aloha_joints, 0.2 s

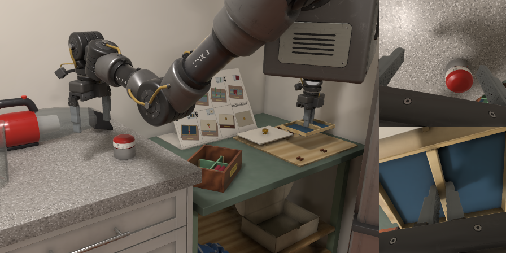R joints 46 93 -111 101 -25 -7 -61, 168 -630 880, 1 0 -100, -46 -89 0, 11. L joints 42 -12 -10 70 -5 -113 20, 625 97 1019, 0 0 -100, 0 -100 0, 110. Torso joints 905. Base. Camera -72 866 1339, 43 -84 -31, -89 -46 1
[0.732, -0.204, -0.170, 1.215, -0.093, -1.970, 0.348, 1.00, 0.809, 1.628, -1.944, 1.756, -0.434, -0.131, -1.057, 0.10, 0.905, 0.000, 0.000, 0.000]

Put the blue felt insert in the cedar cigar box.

[0.732, -0.204, -0.170, 1.213, -0.093, -1.969, 0.348, 1.00, 0.837, 1.579, -1.877, 1.879, -0.553, -0.251, -1.018, 0.00, 0.905, 0.000, 0.000, 0.000]
